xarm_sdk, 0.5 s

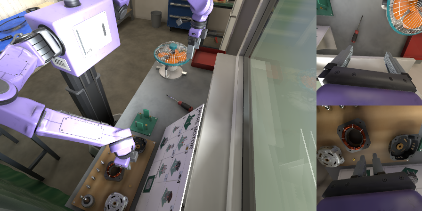R 495 -339 70, -1 1 -100, -24 97 1, 22. L 537 236 311, 0 0 -100, 0 100 0, 94. Base. Camera 721 -513 755, -29 58 -76, 89 46 1
right.set_servo_cartesian([495.0, -339.2, 70.2, 179.5, -0.3, -166.3])
right.set_gripper_position(202)
left.set_servo_cartesian([536.9, 236.2, 311.1, -180.0, 0.1, -180.0])
left.set_gripper_position(850)
base.move(0.0, 0.0, 0.0)

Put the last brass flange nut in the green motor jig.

right.set_servo_cartesian([521.1, -401.8, 37.3, 179.8, -0.1, -171.9])
left.set_servo_cartesian([537.0, 236.5, 311.0, -180.0, 0.1, -180.0])
base.move(0.1, 0.0, 0.0)
